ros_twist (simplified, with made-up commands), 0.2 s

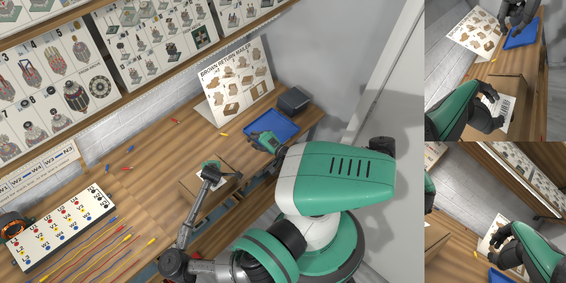R 463 -230 154, 69 1 -73, 73 -1 69, 13, tips 15 32 125, 24 61 125, 6 61 125, -10 41 66, -22 39 59. L 465 -12 97, 0 0 -100, -71 71 0, 34, tips 15 -22 124, 24 -71 125, 6 -71 125, -10 -40 66, -21 -39 60. Base. Camera -110 576 1410, 44 -43 -79, -69 -73 1

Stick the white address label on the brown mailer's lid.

right_twist: {linear: {x: 0.002, y: -0.003, z: 0.005}, angular: {x: 0.05, y: 0.03, z: 0.03}}
right_gripper: {position: 0.013}
right_thumb: {thumb_x: 0.000, thumb_y: 0.000, thumb_z: 0.000}
right_index: {index_x: 0.000, index_y: 0.000, index_z: 0.000}
right_middle: {middle_x: 0.000, middle_y: 0.000, middle_z: 0.000}
right_ring: {ring_x: 0.000, ring_y: 0.000, ring_z: 0.000}
right_little: {little_x: 0.000, little_y: 0.000, little_z: 0.000}
left_twist: {linear: {x: -0.002, y: 0.002, z: -0.032}, angular: {x: 0.00, y: 0.00, z: 0.00}}
left_gripper: {position: 0.034}
left_thumb: {thumb_x: 0.000, thumb_y: 0.000, thumb_z: 0.000}
left_index: {index_x: 0.000, index_y: 0.000, index_z: 0.000}
left_middle: {middle_x: 0.000, middle_y: 0.000, middle_z: 0.000}
left_ring: {ring_x: 0.000, ring_y: 0.000, ring_z: 0.000}
left_little: {little_x: 0.000, little_y: 0.000, little_z: 0.000}
cmd_vel: {linear: {x: 0.000, y: 0.000}, angular: {z: 0.00}}
